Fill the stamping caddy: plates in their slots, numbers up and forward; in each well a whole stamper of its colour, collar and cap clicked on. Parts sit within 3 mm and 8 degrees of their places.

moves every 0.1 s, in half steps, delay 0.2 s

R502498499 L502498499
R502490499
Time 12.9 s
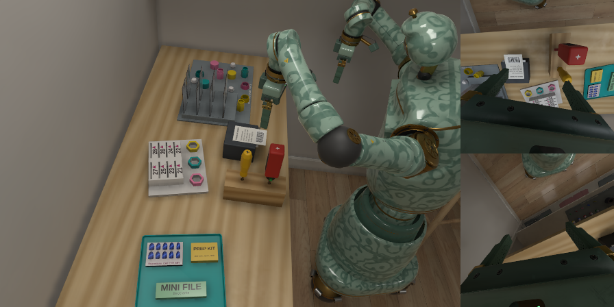C547 R615689536500600499463499407110e647655599 L542673453500600500463500407110e569639389

R500476500
R500458500
R500442500
R500444500
R500456500
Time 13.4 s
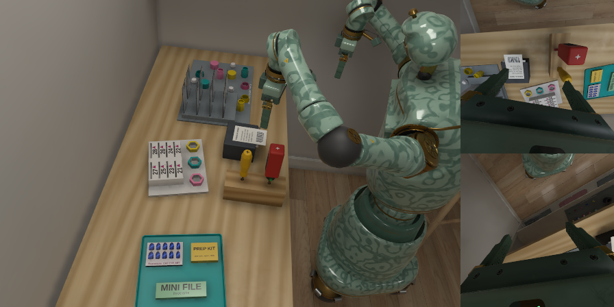C547 R615681536500600499463499407110e647650597 L542673453500600500463500407110e569639389

R503474500 L501500502
R502488499
hold
hold
hold
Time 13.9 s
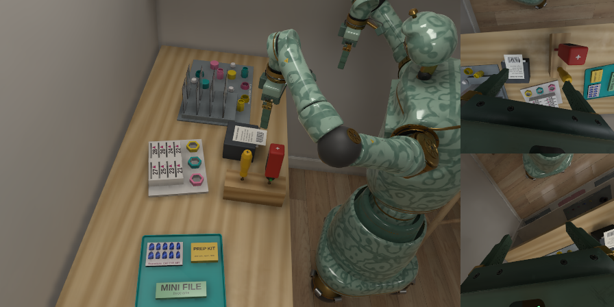C547 R615674536500600499463499407110e648645596 L542673453500600500463500407110e569639389

B501500501
B502501505
B505503510
B507504516
B509506521
B512507525
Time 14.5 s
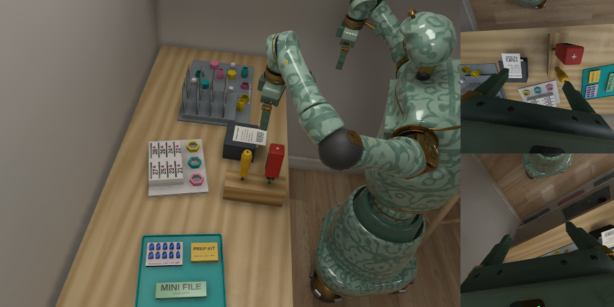C547 R609674533500600499467499406110e641645595 L540673447500600500467500406110e569639386

B514508529
R500500500 B515509533
B517510536
B519511540
B520512543
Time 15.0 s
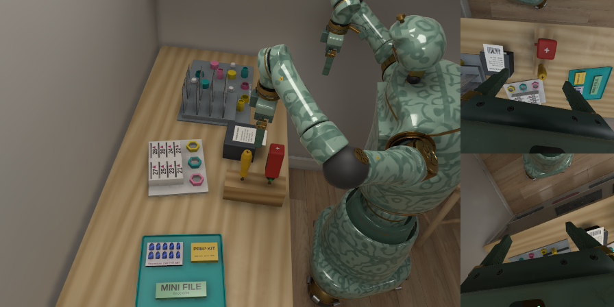C547 R591674521500600499479499402110e617645587 L533673427500600500479500402110e570639371

B520513545
B521513546
B522513547
B522513548
B522514548
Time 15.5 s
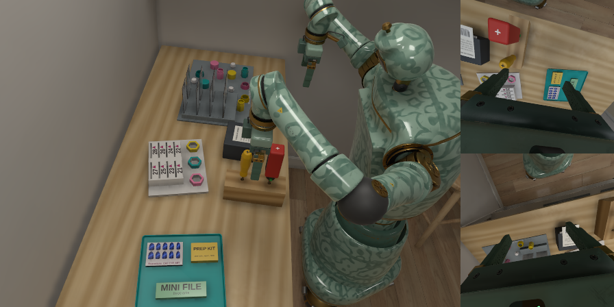C547 R571674503501600499494499400110e583645570 L529673401500600500495500400110e574639349

B522514547
B521513546
B520512545
B520511542
B518511539
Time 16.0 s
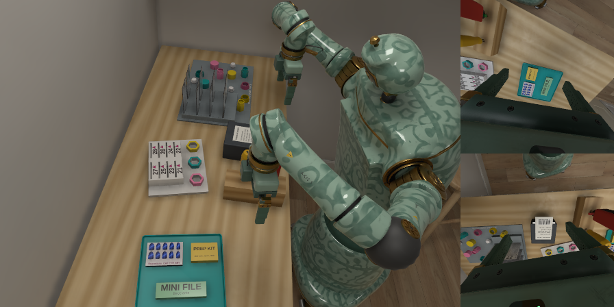C547 R552674479501600499512499401110e552645547 L528673371500600500513500401110e583639328

B516510536
B515509532
B513508528
B511506523
B509505519
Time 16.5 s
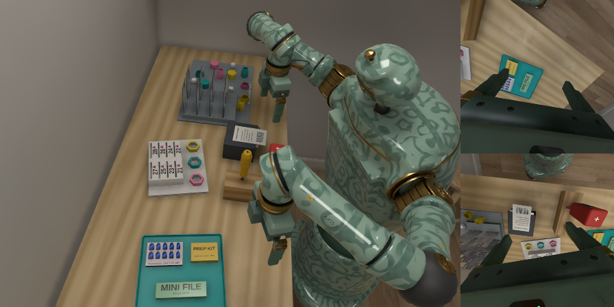C547 R541674459501600499525499403110e532645527 L532673349500600500526500403110e591639314

B507504514
B504502509
hold
hold
hold
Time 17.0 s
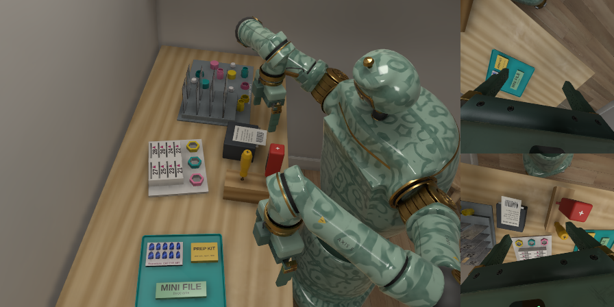C547 R538674452501600499530499405110e526645519 L534673341500600500530500405110e595639309

hold
hold
R501500502 L501500502
Re501496502 Le500498500
Re503492503 Le502494499
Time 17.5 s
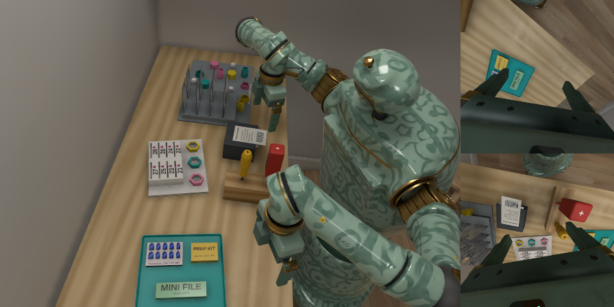C547 R538674452501600499530499405110e526646520 L534673342500600500530500405110e595639309

Re504490505 L502500499e503490500
R503502500e507490505 Le504490499
Re508488506 L500504500e504488499
Re511482509 Le506484500
Re509484508 Le503484500
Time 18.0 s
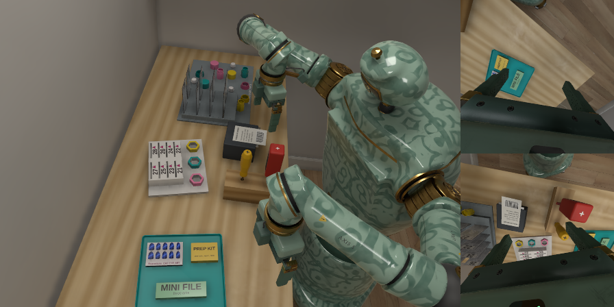C547 R537674452501600499530499405110e527643521 L533673341500600500530500405110e595636309

R501500502e509482508 Le504484499
Re512480508 Le506482500
Re511480506 Le506482500
Re511480506 L503498500e505482503
Re510484505 Le506484500
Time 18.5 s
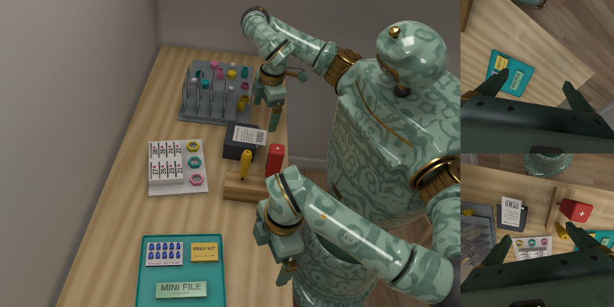C547 R538674452501600499530499404110e530637523 L534673342500600500530500405110e597631310

R501498502e508484506 Le504488505
Re505488503 L501498502e504490502
R501496502e504490502 Le503492503
Re504492502
L503496500
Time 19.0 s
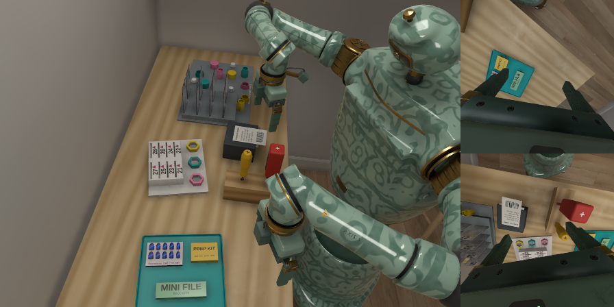C547 R538674452501600499529499404110e532634524 L533673342500600500530500405110e598628310

hold
hold
hold
hold
R480498501
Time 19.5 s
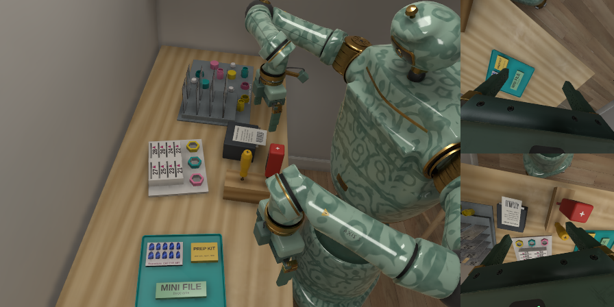C547 R538674452501600499529499404110e532633524 L534673342500600500530500405110e598627310

R452500502
R425510504500502503500
R409518504500506506500
R403528504500508506500
R402538505499508508500
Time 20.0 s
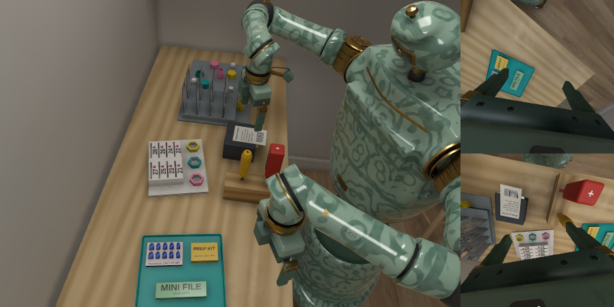C547 R523676453499600499527499404110e533633525 L534673342499600500530500405110e598627310

R402544505499508508500
R405546506499508508500
R406548504499508508500
R408548503499508508500
R418542502499508508500
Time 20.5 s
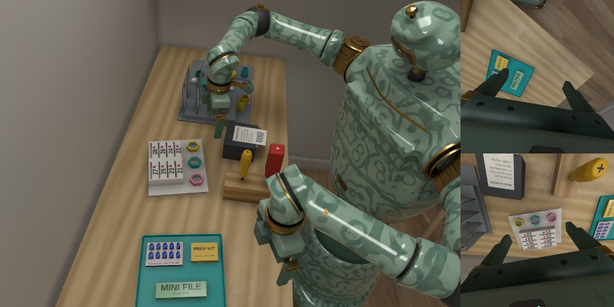C547 R496688454494600499520500402110e530638520 L534673342499600500530500405110e598627310

R432536503498506507500
R449528502
R466520500
R479512500
R484508500
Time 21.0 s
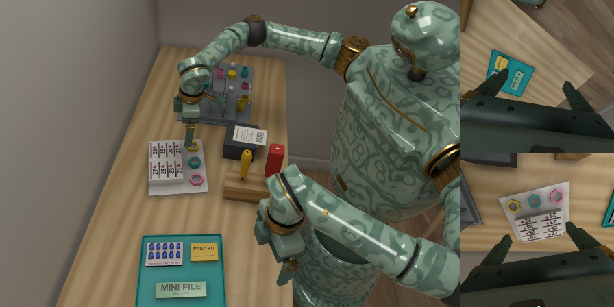C547 R478698455491600498515499401110e528643514 L534673342499600500530500405110e598627310

R492504499501500502500
hold
hold
hold
hold
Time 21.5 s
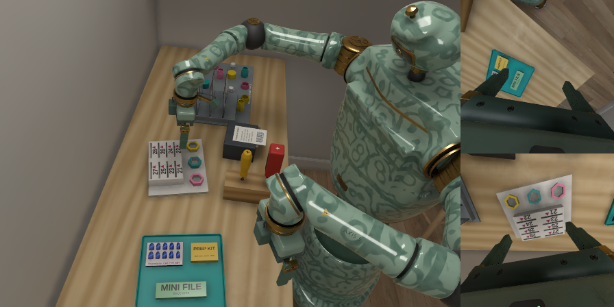C547 R476699455490599499515500401110e527643512 L534673342499600500530500405110e598627310

hold
hold
R503496500
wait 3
R510496521e507508523
R519494544498502501500
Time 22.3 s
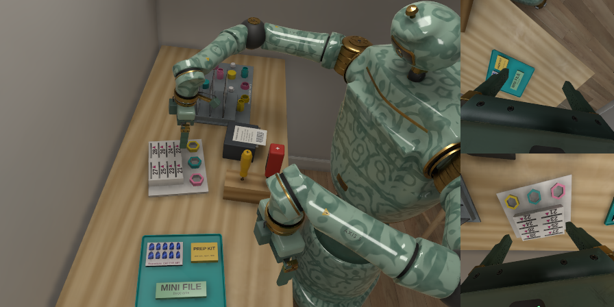C547 R476699455490599499515500401110e527643513 L534673342500600500530500405110e598627310

R529492570500504503500
R536488585500506503500
R540488592500508506500
R540488595500508506500
R540488595500510506500
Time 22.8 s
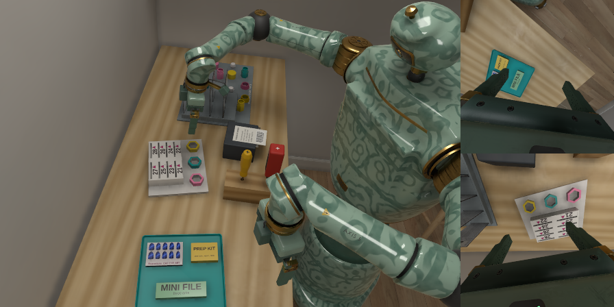C547 R484696474486599499511500401110e536643532 L534673342500600500530500405110e598627310

R540488595500510506500
R540488595500510506500
R540488595501512507500
R540486595501512507500
R540486595500510506500
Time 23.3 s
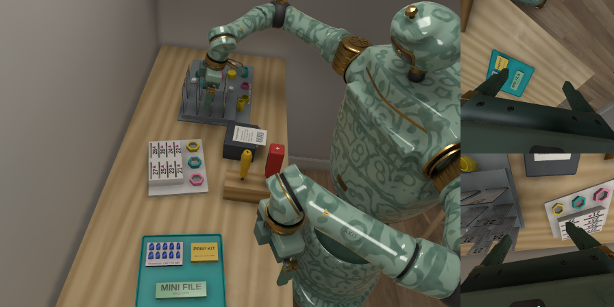C547 R495693500479598500501500400110e556643554 L534673342500600500530500405110e598627310

R541488594500508506500
R540488592500508506500
R536490582501508504500
R532492568500506503500
R523494549
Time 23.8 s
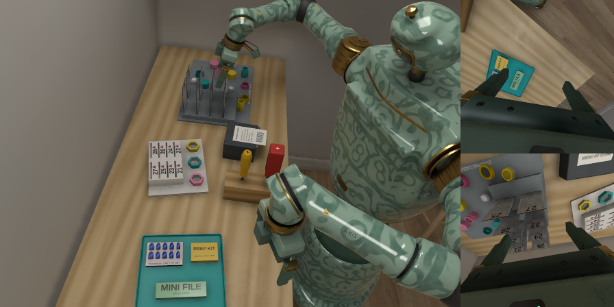C547 R506690527473596502493500400110e580644566 L534673342499600500530500405110e598627310

R517496535
R511496525
R509498516
hold
R501498502
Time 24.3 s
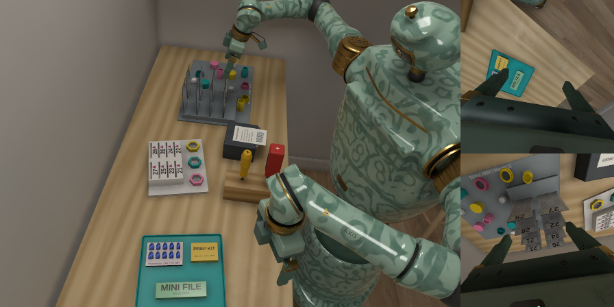C547 R510689535472596501492499400110e589644568 L534673342499600500530500405110e598627310

hold
hold
hold
R500510484501502502500
R498522467501502502464
R496528459502500506500
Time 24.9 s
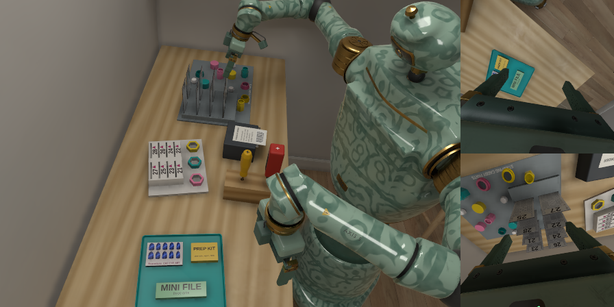C547 R510690534472596502491500400110e588644568 L534673342499600500530500405110e598627310

R495528457501500510500
R496522464
R499516474500500503500
R498512483
R500508487
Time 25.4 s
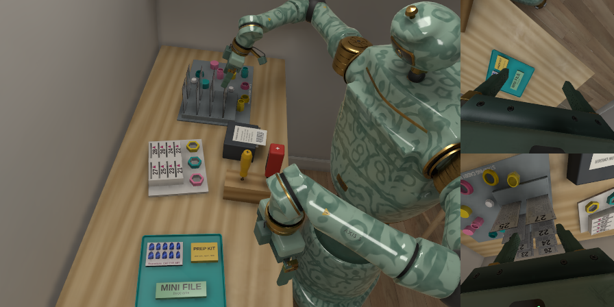C547 R508697524468595504491501400074e584644567 L534673342499600500530500405110e598627310

hold
R502500499
hold
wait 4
R501510502497500500500
R501524502
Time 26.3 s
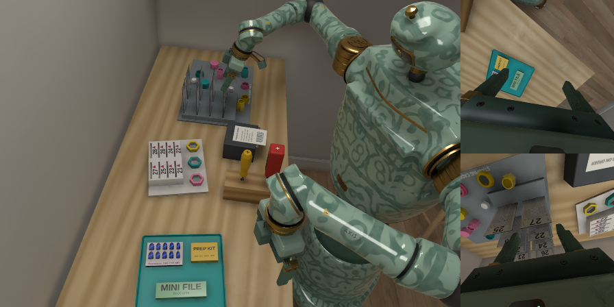C547 R508698522467594503491500400074e582644566 L534673342499600500530500405110e598627310

R501536502
R503542500
R502534499
R500522500
R500508500
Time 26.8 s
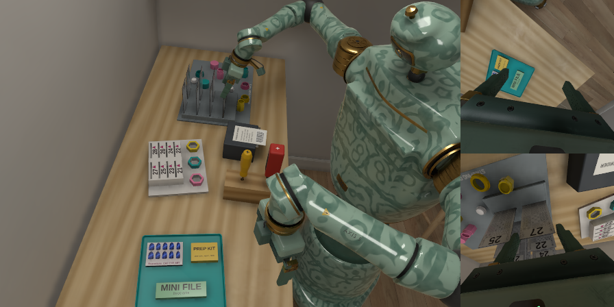C547 R508707522468595502491499400074e582645566 L534673342500600500530500405110e598627310

hold
R503500500
R501500502500498500460
R500500500500500500460
R502500499500500500460
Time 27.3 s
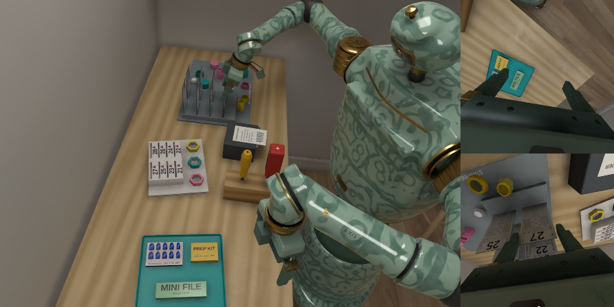C547 R508709522467595502491499400067e582645566 L534673342499600500530500405110e598627310

R500500500500500500490
R500500500500500500490
R500500500500500500490
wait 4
R500476500
R500452500
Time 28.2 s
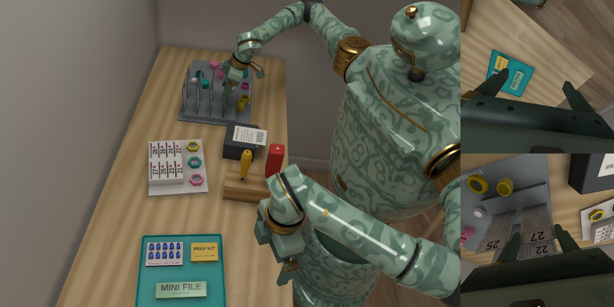C547 R508709522468595502491499400067e582645566 L534673342499600500530500405110e598627310

R496430495
R490420488500498500500
R483428477
R480442467501498502500
R477454451501496502500
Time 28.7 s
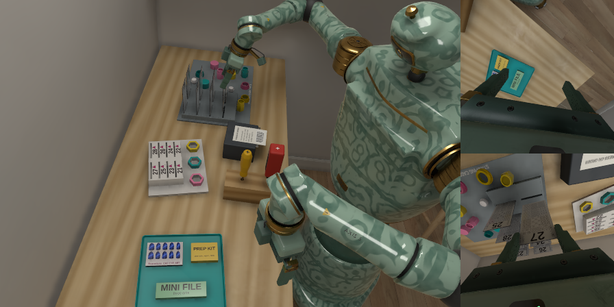C547 R506691520468595501492499400067e579643566 L534673342499600500530500405110e598627310

R472464434501496502500
R463476421501494502500e419488461
R454484413501492502500e414484452
R450492411501494502500
R446496412503494503500
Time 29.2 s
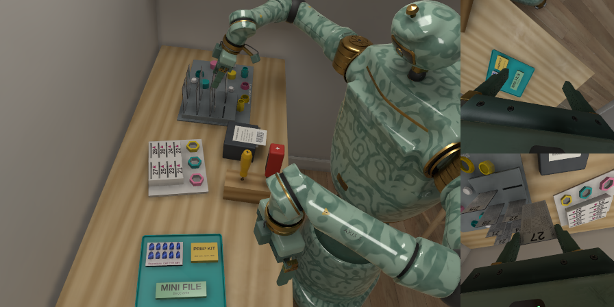C547 R497682501467594501497500400067e560641556 L534673342499600500530500405110e598627310

R443498415503492503500
R442500418501490504500
R440502417500492503500
R438502419501492502500
R438504419503492503500
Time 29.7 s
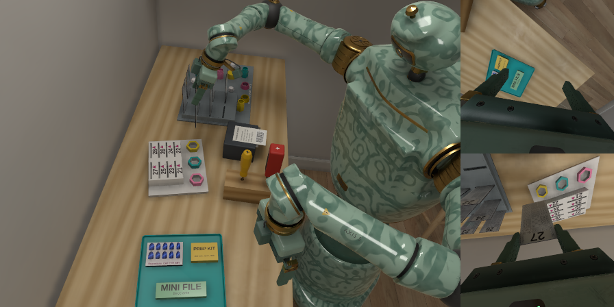C547 R480682475466594500505502400067e539639537 L534673342499600500530500405110e598627310

R438504419501492504500
R438506419501492504500
R438510419501492504500e466496405
R439516420e473494402
R442520426500496503500
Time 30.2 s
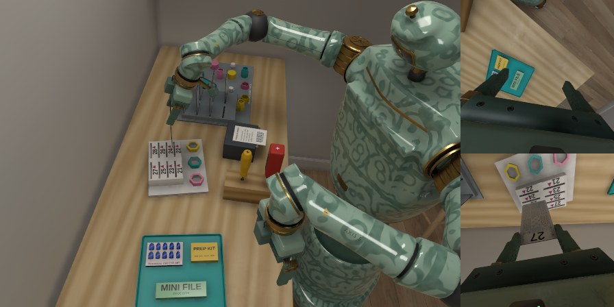C547 R464684454465594500511504401067e527639512 L534673342499600500530500405110e598627310

R453528440500494503500
R466534458
R480534477
R489532491
R496524498501500502500
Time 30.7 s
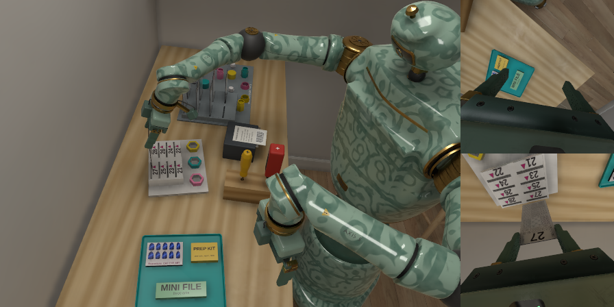C547 R453693439465594499514504401067e524642491 L534673341500600500530500405110e598627310

R500516500
R501508502
hold
hold
hold
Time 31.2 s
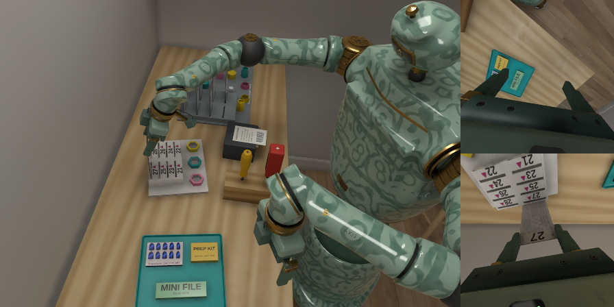C547 R453697438464593499514505401067e524644490 L534673342499600500530500405110e598627310

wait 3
R501506502499500498500
R501514502
R500514500499498498500
R499508498
R499504496
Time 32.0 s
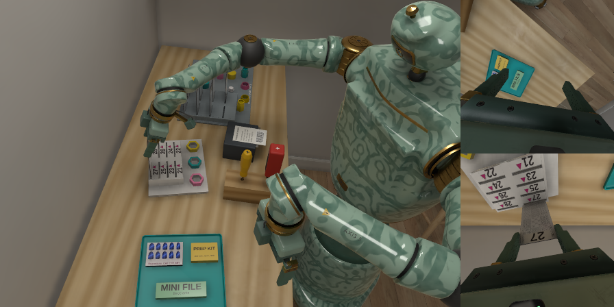C547 R452700439466594498515504401067e524646490 L534673342500600500530500405110e598627310

R500502494
R502504496
R503506500498500501500
hold
R501502502497500500500
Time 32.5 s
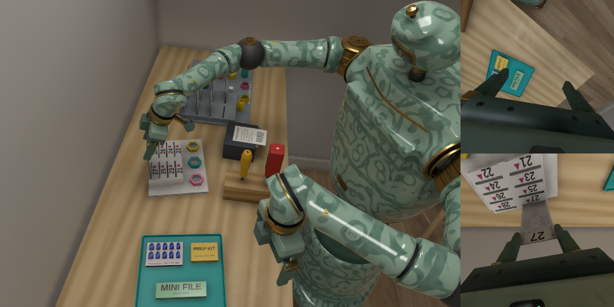C547 R453701438465594498515503401067e524647489 L534673342499600500530500405110e598627310

hold
hold
R503506503496500501500
R502514509493500501500
R502520509493500501500
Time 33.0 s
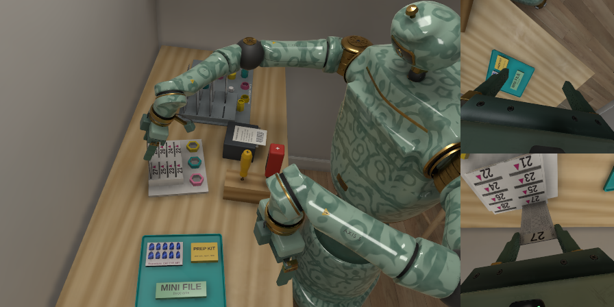C547 R453703439465594496515501401067e524647491 L534673342499600500530500405110e598627310

R501522504494500500500
R503518503
R501512502
hold
R502502499500500500510
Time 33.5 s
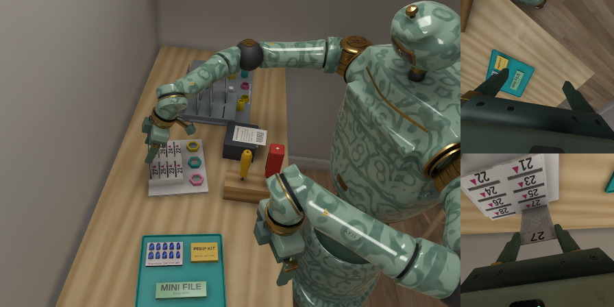C547 R453708440465593493515498401067e524651494 L534673342500600500530500405110e598627310

R502500499500500500506
R501500502
hold
hold
hold
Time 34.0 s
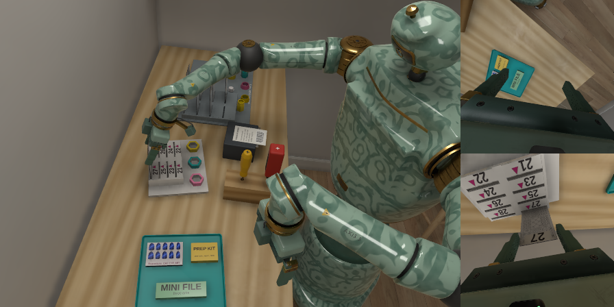C547 R453708440465593493515498401073e524651494 L534673342499600500530500405110e598627310

hold
R500476500
R501454502
R504446505
R506450513
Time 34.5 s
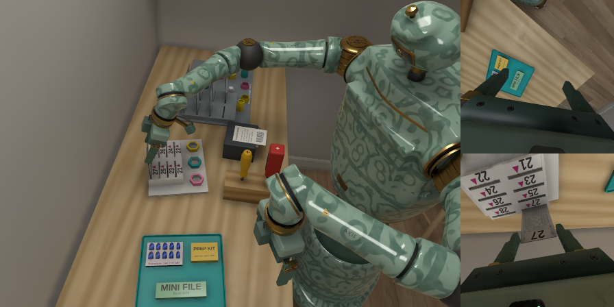C547 R453702440465593492515497401073e524649494 L534673342500600500530500405110e598627310

R513458531500502500500
R522466550
R530476572500504500500
R539484588499504498500e521498595
R544494597500506497500
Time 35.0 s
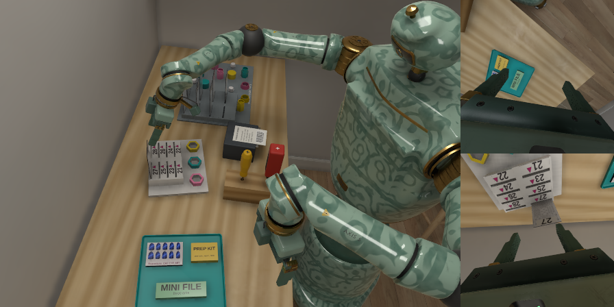C547 R457693450464593493513498401073e526642508 L534673342500600500530500405110e598627310

R544500600500506497500
R542500598500506497500
R542504598500508497500
R544506600500508497500
R544506600500508494500
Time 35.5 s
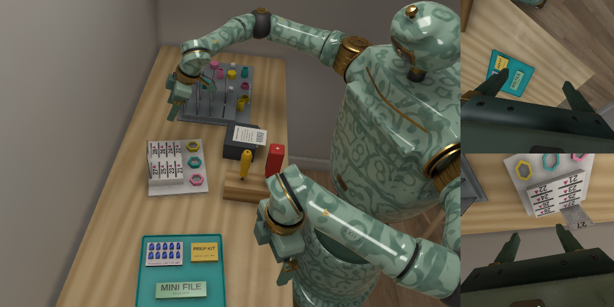C547 R468692477465593495507497400073e537643533 L534673342500600500530500405110e598627310

R544506600500508494500
R542506598500508497500
R542508598500508497500
R544508600500508497500
R544506597500508497500
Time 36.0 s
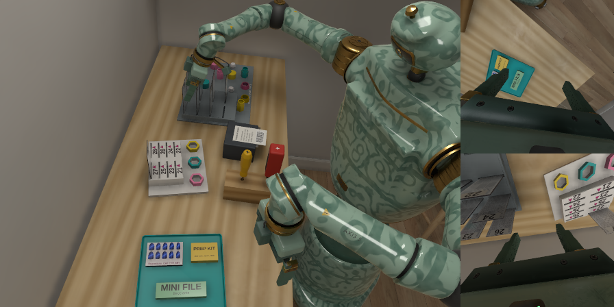C547 R479693504467594497500497400073e554644552 L534673342500600500530500405110e598627310

R544506597500508497500
R541508597502506499500
R540510595502506499500
R538512584500506497500
R533510572
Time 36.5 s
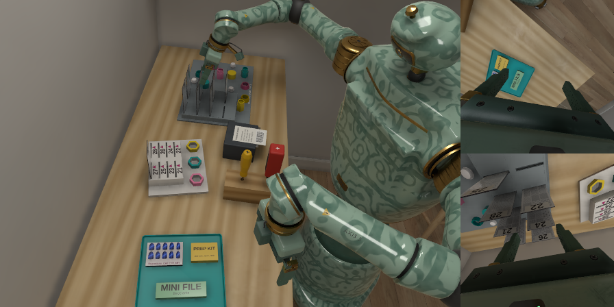C547 R492696534468595500493498400073e574644564 L534673342499600500530500405110e598627310

R524510553e536488511 Le499500498
R517508538500502500500e524476506 Le499500498
R511504525e514476501
R509502516e508482501
R504500507e502486499
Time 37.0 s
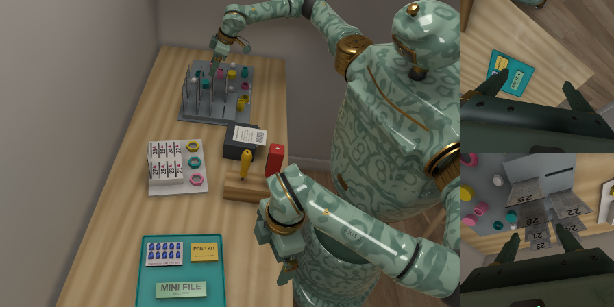C547 R497699545468595500491497400073e583640567 L534673342500600500530500405110e598628310

Re500496500
hold
hold
R501502502502500499500
hold
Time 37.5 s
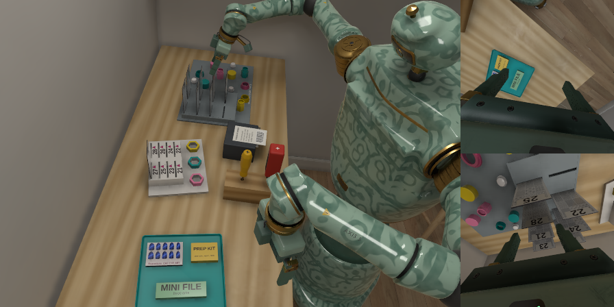C547 R497699546468595500491498400073e584639567 L534673342499600500530500405110e598628310

hold
R502498499
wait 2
R502510496500500503500
R502524493
R502532496
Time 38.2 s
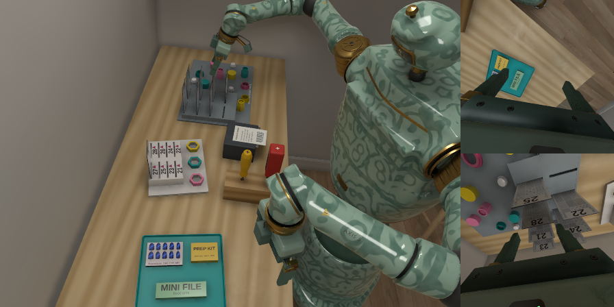C547 R497700545468595501491498400073e584639567 L534673342499600500530500405110e598628310

R502534499
R501528502
R503520500
R502510499
R500502500501500502500
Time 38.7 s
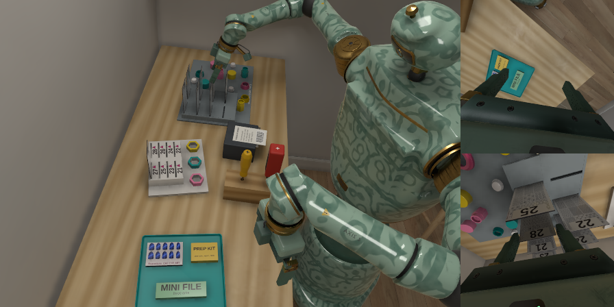C547 R497708545468595501491498400073e583640566 L534673342499600500530500405110e598628310

hold
R502498499500500500460
R502498499500500500460
R500498500500500500460
R500500500500500500490
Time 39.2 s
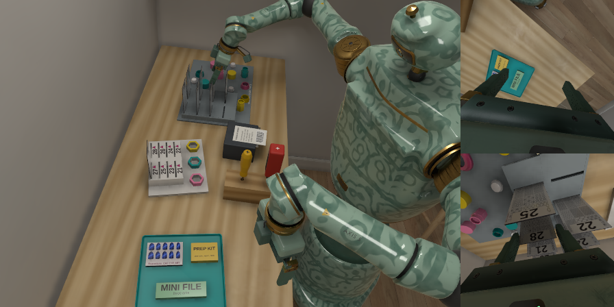C547 R497708545467594502491499400067e583640566 L534673342499600500530500405110e598628310

R500500500498500501490
R500500500498500501490
R500500500500500500500
hold
hold
hold
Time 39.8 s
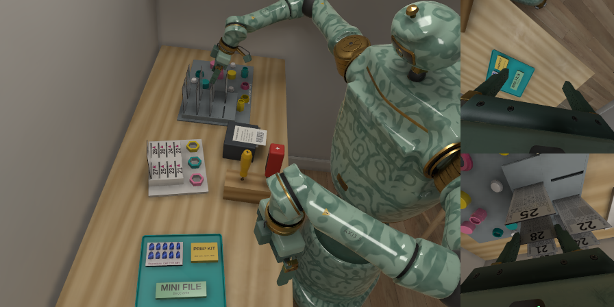C547 R497708545467594501491498400067e583640566 L534673342499600500530500405110e598628310

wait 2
R500478500
R499458498
R490450495
R480450489
R469454474500498500500
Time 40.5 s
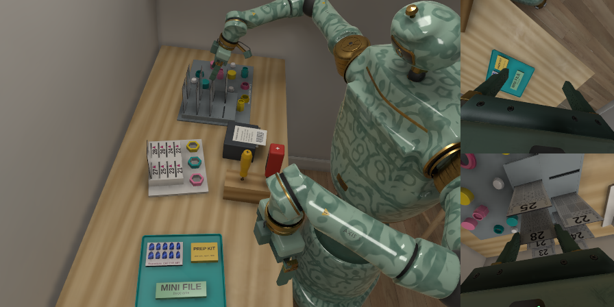C547 R496701544467594501491498400067e583639566 L534673342499600500530500405110e598628310

R465458456
R471460433498496501500
R481462413498494501500
R489468401498494501500
R492476396497492503500
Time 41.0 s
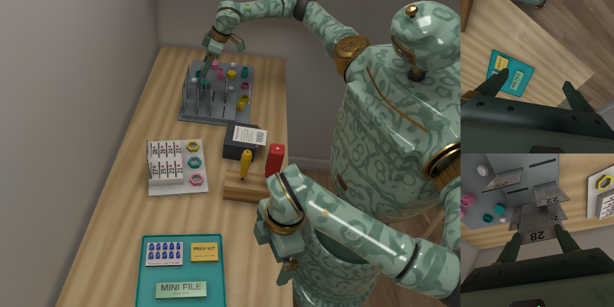C547 R489690530467594499494497400067e572643563 L534673342500600500530500405110e598628310

R489482396497490503500
R482488399498492501500
R466492405497492500500
R450496408496490501500
R438498413497490503500e430500437
